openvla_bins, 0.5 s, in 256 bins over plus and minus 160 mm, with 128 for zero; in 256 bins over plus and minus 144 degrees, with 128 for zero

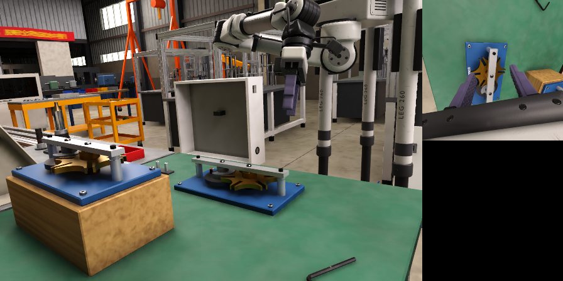R 178 -75 681, -14 99 -7, -35 -12 -93, 60. Base. Camera 1091, -7 -97 -22

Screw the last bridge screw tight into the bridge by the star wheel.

done
